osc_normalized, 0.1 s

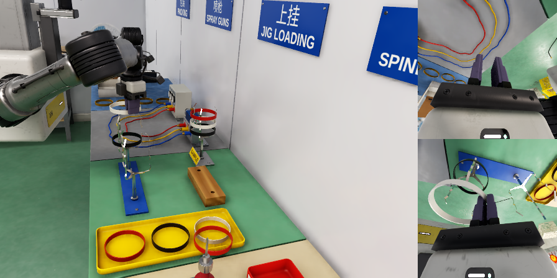R 362 -103 268, 0 0 -100, 55 -83 0, 4. L 340 260 289, 0 -1 -100, -77 -64 0, 20. Camera 447 -1135 623, 16 90 -41, 99 -15 6

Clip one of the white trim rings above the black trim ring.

[0.002, 0.005, -0.037, 0.000, 0.000, 0.000, 1.00, 0.000, 0.000, 0.000, 0.000, 0.000, 0.000, 0.57]
